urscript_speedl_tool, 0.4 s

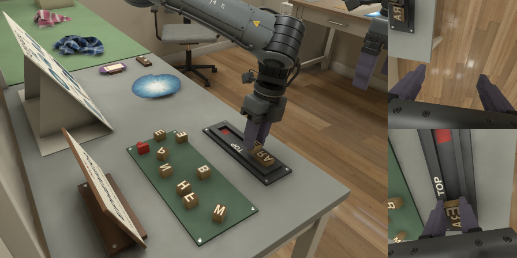R 145 455 580, -14 99 -9, 82 17 54, 27. L 380 279 578, 0 100 0, 84 0 55, 94. Camera 1305, 0 58 81, 100 0 0

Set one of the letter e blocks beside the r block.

speedl(in_tool([-0.006, 0.011, 0.013, -0.02, 0.01, 0.01]), a=5) # right
rq_move(255) # right
speedl(in_tool([0.000, 0.000, 0.000, 0.00, 0.00, 0.00]), a=5) # left
rq_move(0) # left
